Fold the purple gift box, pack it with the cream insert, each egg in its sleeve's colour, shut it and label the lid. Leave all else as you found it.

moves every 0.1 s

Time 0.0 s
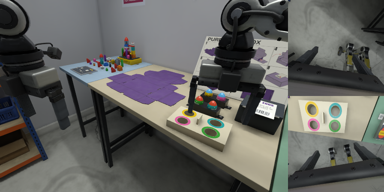C528 R546556322500600500592500461110e591512266 L444557319500600500592500461110e386515277 E523528

hold
R500498500 L500498500
R500494500e500494500 L500494500e500494500
R500488500e500487500 L500488500e500488500
R500482500e500482500 L500483500e500482500
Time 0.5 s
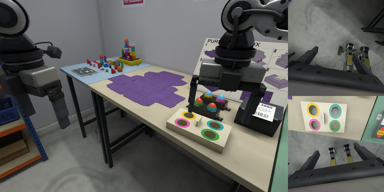C528 R546556322500600500592500461110e591513266 L443556319500600500592500461110e387515277 E523528

R500478500e499479500 L500478500e500479500
R500474500e499477500 L500474500e501476499
R500475500e499478500 L500475500e501476499
R500480500e500480500 L500479500e500479500
R500481500e500480500 L500481500e500481500
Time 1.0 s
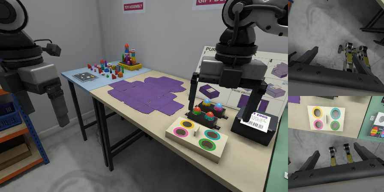C528 R546554322500600500592500461110e590513266 L444555319500600500592500461110e387514277 E523528

R500482500e500481500 L500482500e500481500
R500480500e500481500 L500480500e500480500
R500481500e500481500 L500480500e500480500
R500481500e500481500 L500481500e500481500
R500481500e500481500 L500481500e500481500
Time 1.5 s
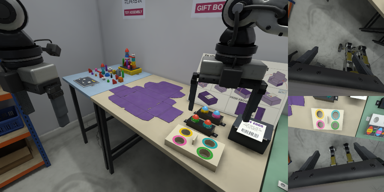C528 R546554322500600500592500461110e590513266 L444555319500600500592500461110e387514277 E523528

R500481500e500480500 L500481500e500481501
R500480500e500479500 L500480500e500480500
R500480500e500480500 L500480500e500480500
R500480500e500480500 L500480500e500480500
R500481500e500481500 L500481500e500480500
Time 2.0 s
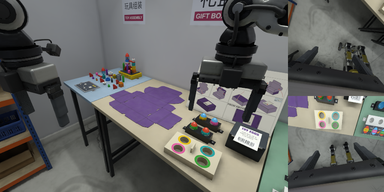C528 R546554322500600500592500461110e590513266 L443555319500600500592500461110e387514277 E523528

R500481500e500481500 L500481500e500481500
R500482500e500481500 L500481500e500482500
R500485500e501483500 L500485500e499484501
R500490500e502487501 L500491500e498488502
hold
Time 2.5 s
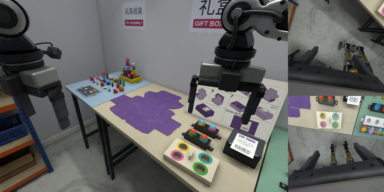C528 R546556322500600500592500461110e591513267 L444557319500600500592500461110e387515277 E523528

hold
hold
R500499500
hold
B500500501
B500500507
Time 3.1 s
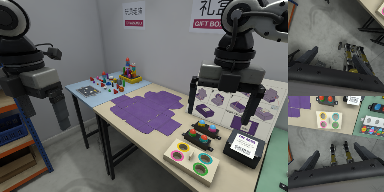C528 R546556322500600500592500461110e591513266 L444557319500600500592500461110e386515277 E523528

B500500517
B500500529
R499500500 L499500500 B500500539
B500500549
R499500500 B500500557
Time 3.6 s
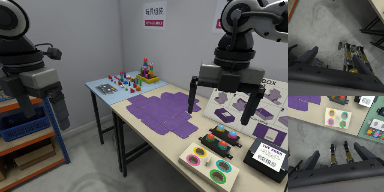C528 R546556322500600500592500461110e592513265 L443557319500600500592500461110e388515279 E523528

L499500499 B500500565
R499499500 B500500571
B500500576
B500500579
R500500500 B500500580
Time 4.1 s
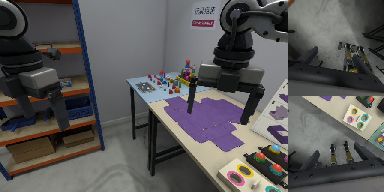C528 R546556322500600500592500461110e592513264 L443557319500600500592500461110e388516280 E523528

B500500581
B500500579
B500500576
R500500500 L500499500 B500500572
B500500566
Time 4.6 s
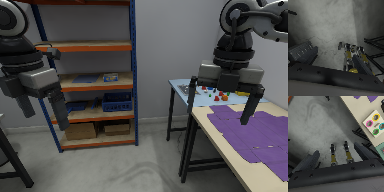C528 R546556322500600500592500461110e592513264 L443557319500600500592500461110e388516280 E523528

B500500558
B500500550
R501500500 B500500541
B500500530
L501500501 B500500519
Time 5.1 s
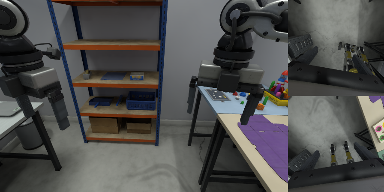C528 R546556322500600500592500461110e591513266 L443557319500600500592500461110e387515278 E523528

R501500500 B500500508
B503500502
R501500499 B510500499
B518500500
B525500500
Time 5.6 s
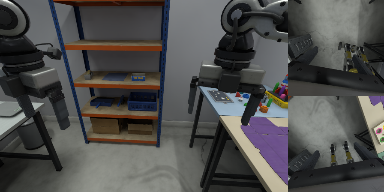C528 R546556322500600500592500461110e591513265 L443557319500600500592500461110e386515276 E523528

B532500500
B539500500
B546500500
L501501501 B552500500
B557500499
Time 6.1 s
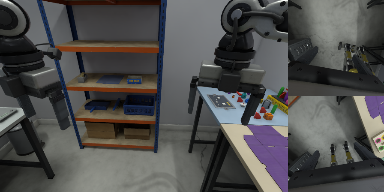C528 R546556322500600500592500461110e590513264 L444557319500600500592500461110e385515274 E523528

B561500499
B565500500
B568500500
R500500501 B571500500
B572500499
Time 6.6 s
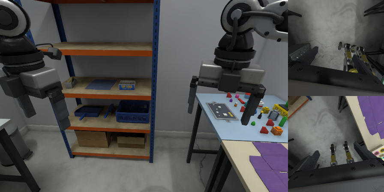C528 R546556322500600500592500461110e589513263 L444557319500600500592500461110e385515274 E523528

B573500499
B573500499
B573500500
B571500500
B569500500
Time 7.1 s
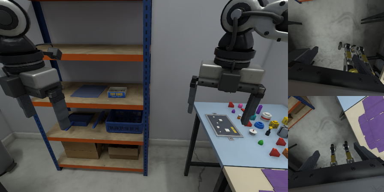C528 R546556322500600500592500461110e589513263 L444557319500600500592500461110e385515273 E523528

B565500500
B562500500
B557500499
B552500499
B546500500
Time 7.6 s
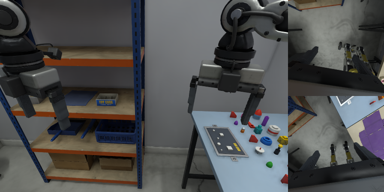C528 R546556322500600500592500461110e590513264 L443557319500600500592500461110e385515275 E523528

B540500500
B533500500
B526500500
B518500500
B511500500
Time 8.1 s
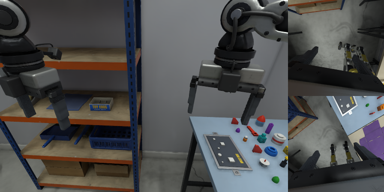C528 R546556322500600500592500461110e591513266 L443557319500600500592500461110e386515276 E523528

B504500499
B500500494
B499500486
B500500477
L501500501 B501500468
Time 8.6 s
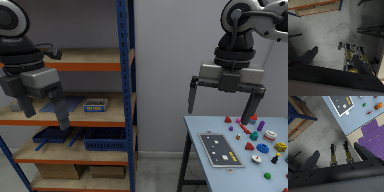C528 R546556322500600500592500461110e590513268 L444557319500600500592500461110e386515276 E523528

R501500500 B501500460
B500500453
R501500499 B500500445
L501500500 B500500438
B500500433
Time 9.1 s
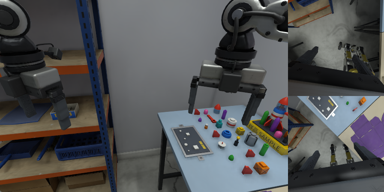C528 R547556322500600500592500461110e590513269 L444557320500600500592500461110e385514274 E523528

B500500428
B500500424
R501500500 B500500420
B500500418
B500500416
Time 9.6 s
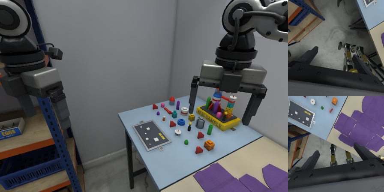C528 R547556322500600500592500461110e590513269 L444557320500600500592500461110e385514274 E523528

B500500416
B500500416
B500500418
B500500420
B500500423
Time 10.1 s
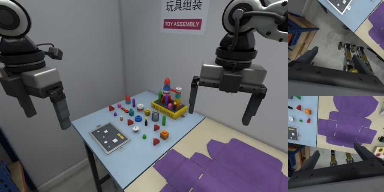C528 R547556322500600500592500461110e590513269 L444557320500600500592500461110e385514274 E523528

B500500428
B500500433
B500500439
R499500500 B500500445
B500500452
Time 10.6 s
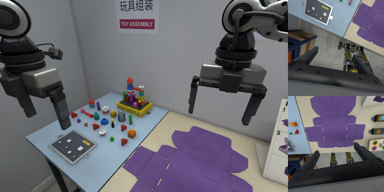C528 R547556322500600500592500461110e590513268 L444557320500600500592500461110e386514275 E523528

B500500459
B500500468
L499500500 B500500477
R499500500 B500500486
L499500499 B500500494
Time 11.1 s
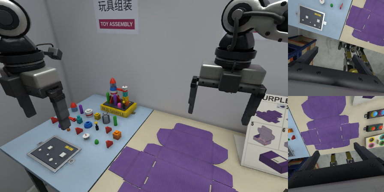C528 R546556322500600500592500461110e591513267 L444557320500600500592500461110e386515277 E523528

R499500501
hold
hold
hold
E498502
E481514
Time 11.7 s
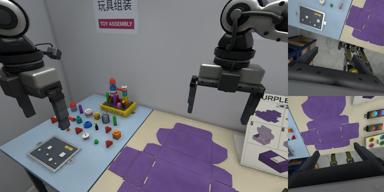C528 R546556322500600500592500462110e591513267 L443557319500600500592500462110e386515276 E522528

E452536
E417561
E391581
E381588
E391581
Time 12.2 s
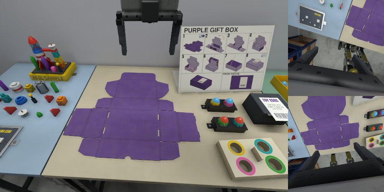C548 R498549334500600500600500508110e563505305 L408550284500600500600500508110e377507220 E495548

E419560
hold
hold
hold
hold
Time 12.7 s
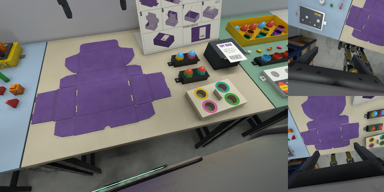C557 R475545332500600500596500529110e545502318 L398546264500600500596500530110e382504195 E483557

hold
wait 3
L499501501501500499500
L498504504502501497500
L497507507503502494500e496512499
L496511510505504491500e495517499
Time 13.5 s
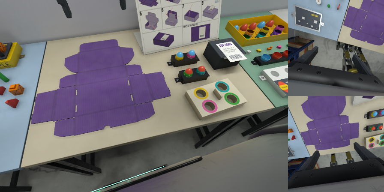C557 R475545332500600500596500529110e545502318 L397548266506600503596493527110e380507195 E483557

L495514514507505490500e493524500
L495517518508506488500e491531503
L497521523509507487500e491534507
L500525527511509486500e491538511
L503528532512511486500e493542514
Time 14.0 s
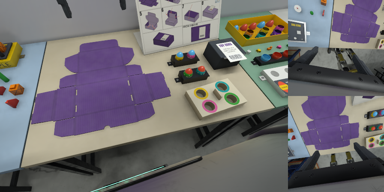C557 R475545332500600500596500530110e545502318 L396559278531593517594467511110e376523197 E483557

L508530537513513487500e494543521
L515534541513515488500e496540528
L523534546513517489500e499538535
L530533548513518491500e502535542
L537533549514520494500e506531546
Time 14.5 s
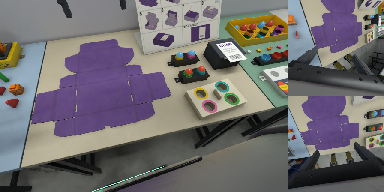C557 R475545332500600500596500530110e545502318 L407577301556579524582450473110e375545214 E483557

L544532549514521497500e509525549
L550530547514522499500e512518552
L553527544514523502500e515512553
L554524540513523505500e518507553
L552521535513523507500e520501550
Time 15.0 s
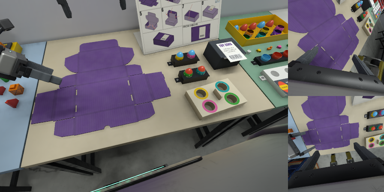C557 R475545332500600500596500529110e545502318 L434591325563576517562464431110e382554242 E483557

L549518530513522508500e521496546
L543516526513521509500e521491541
L538514522512520510500e522490537
L531512519510518510500e521489532
L525509515509515509500e518489526
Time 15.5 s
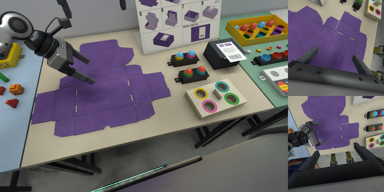C557 R475545332500600500596500529110e545502318 L455599337555583511535489407110e394550264 E483557

L519507512508512508500e515490520
L514505509506510506500e512492514
L509503506504507505500e509495510
L504501503e504496505
L501500501501501501500
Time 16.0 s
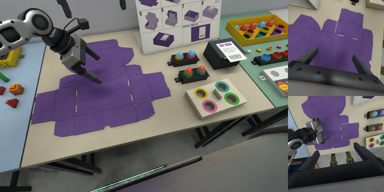C557 R475545332500600500596500530110e545502318 L460601341549587511523500403110e400546271 E483557

hold
hold
hold
R499501499499500501500
R497503496497501503500
R494506493495502505500
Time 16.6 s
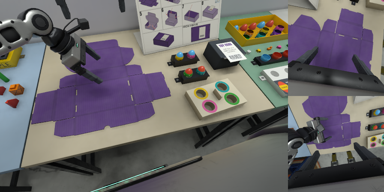C557 R474546331497600497596504529110e545503319 L461601341549587511523500403110e400546271 E483557

R491509490493504507500
R487510487490505509500e506510504
R485510483487507511500e508510504
R482510480483509513500e510514505
R481508477480511514500e512519506
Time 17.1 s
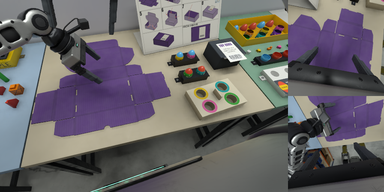C557 R466551323476594476595527513110e549508321 L461601341549587511523500403110e400546271 E483557

R479505476478513515500e513521506
R478500476475516516500e515524506
R478495477471519516500e518526505
R479490481467521515500e518529504
R480485486464523514500e521530502
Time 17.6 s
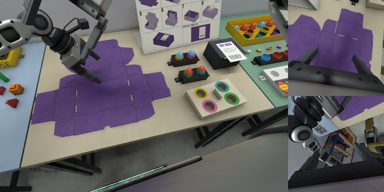C557 R455549311440562449580546462110e557521324 L460601341549587511523500403110e400546271 E483557

R482481494461525513500e523531500
R486480504457527511500e524531498
R491481515454529509500e524532496
R496485526451530506500e527532493
R502492536449531504500e525532491
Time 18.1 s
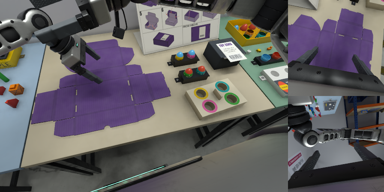C557 R450540318408508462538496408110e569537323 L461601341549587511523500403110e400546271 E483557

R509502544447531503500e527531488
R516516549445531501500
R524531551444531499500
R530544548444532497500
R535556540444531495500
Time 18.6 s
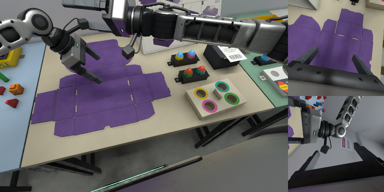C557 R461555343402500520490414450110e584552314 L460601341549587511523500403110e400546271 E483557

R534561528445529494500
R527560514447526494500e511512489
R515552499450523494500
R502541485453520494500
R491532473457516492500e478501511
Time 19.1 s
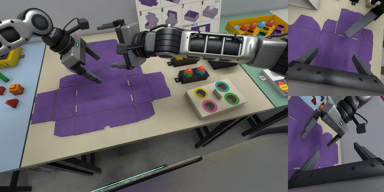C557 R470582344419543540478414546110e587558310 L460601341549587511523500403110e399546271 E483557

R487528464461513490500e472496515
R489525458465512487500e469493516
R494524454470510484500e468494514
R500522452475508481500e469491513
R507519453479507480500e470490511
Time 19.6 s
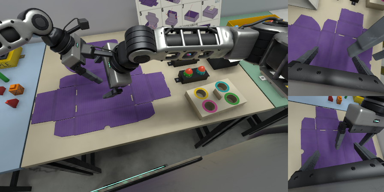C557 R467595320443580519474460588110e572556318 L461601341549587511523500403110e400546271 E483557

R512515457484507479500e472489510
R517512461488506479500e473489508
R519509466491505480500e476490506
R520506472493505481500e478492504
R520503477496504482500e479493503
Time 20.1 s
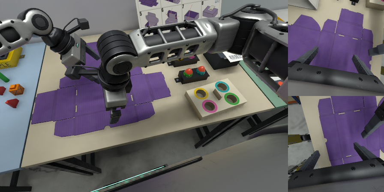C557 R476600302477597507475487596110e558551321 L461601341549587511523500403110e400546271 E483557

R519502481498503484500e483493503
R517500486499503487500e486493502
R514500490499502490500e489494501
R510499493500501492500
R507499495500501495500
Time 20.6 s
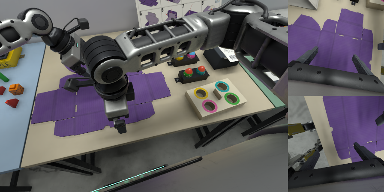C557 R484599296497600507477493597110e551547322 L461601341549587511523500403110e400546271 E483557

hold
R501500499500500499500
hold
hold
hold
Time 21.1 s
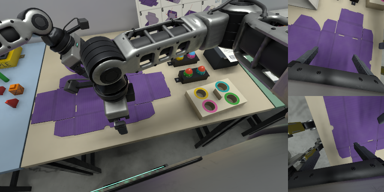C557 R484599295499600507477493597110e550547322 L461601341549587511523500403110e400546271 E483557

R493510503500500500475 L500515501500499500460
R487521506500500500460 L500528501
R484526507500500500467 L500523500
R485523506
R491515503
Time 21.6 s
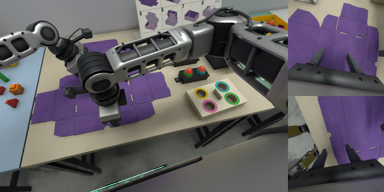C557 R478610298499600507477493597060e546551321 L461609341549587512523500403070e401550271 E483557

hold
hold
hold
R500510501 L500509500
R499521501 L500518500
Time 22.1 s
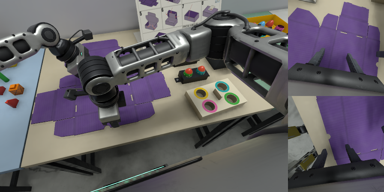C557 R478613298499600507477493597060e546553320 L460611341548587512524500403070e401550271 E483557

R499524501 L500523500
R499519502 L499521500
R500512501 L500520499
R500504501 L500517500
L500510500
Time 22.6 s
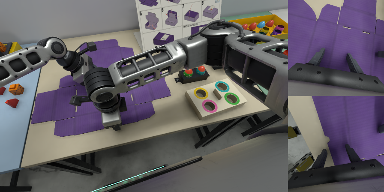C557 R477620299498600507477493597060e546557319 L461620341549586512523500403070e404556271 E483557

hold
L499505500500500500500
hold
hold
R499505503 L499509500e502500501
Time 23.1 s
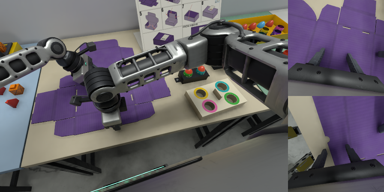C557 R477620299498600507477493597060e546557319 L460620341549586512523500403070e404556271 E483557

R499509505 L499514500
R498508509 L500514498
R497504512 L500515497
R497501512500500500500
R498499508498500500500
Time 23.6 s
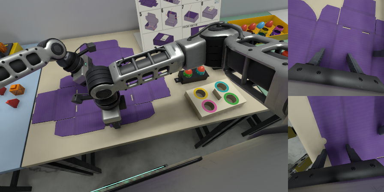C557 R476622302499600504476496597061e546558319 L460621341550586512523500403070e404556272 E483557

R499496508492501499500
R499493508486501497500
R498491509482500496500
R497491508481500496500
R497491509480501496500
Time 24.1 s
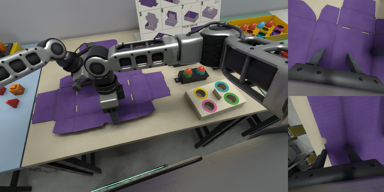C557 R476619303506596474477527594061e545558319 L460621342550586513524500403070e404556271 E483557

R497491510480501496500
R497491511480500496500
R497492511483500496500
R498490506494501499500
R500487500507501502500
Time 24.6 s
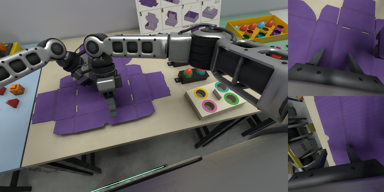C557 R476614305511587451480550584060e539559317 L460621341550586512524500403070e404556271 E483557

R502489494521500505500e518485510
R502495491532500507496
R502500490536500508500
R502503490534500508500
R501502494521500506500
